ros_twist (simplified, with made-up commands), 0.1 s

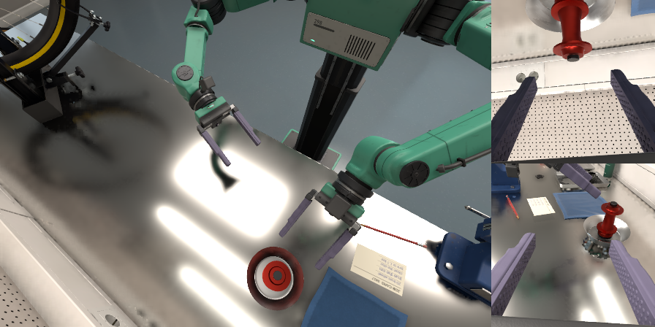R 545 -49 1108, 28 92 -29, 96 -29 0, 80. L 651 177 1082, 81 -12 -57, 14 99 -1, 80. Camera 761 132 1574, -37 -29 -88, -57 82 -3

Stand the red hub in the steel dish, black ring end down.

right_twist: {linear: {x: 0.000, y: 0.000, z: 0.000}, angular: {x: 0.00, y: 0.00, z: 0.00}}
right_gripper: {position: 0.080}
left_twist: {linear: {x: -0.038, y: 0.002, z: 0.050}, angular: {x: 0.00, y: 0.00, z: 0.00}}
left_gripper: {position: 0.080}
